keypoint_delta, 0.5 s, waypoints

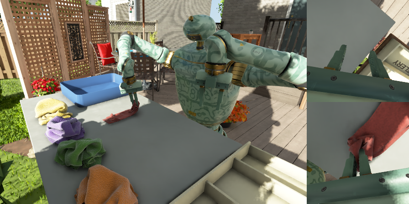R -94 379 866, 18 98 1, -98 18 -3, 8. L 208 260 591, 0 100 0, 86 0 -51, 50. Base. Camera 1232, 0 39 92, 100 -1 0

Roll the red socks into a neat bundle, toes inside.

R466497480531486522543492514 L500500500 B500500500
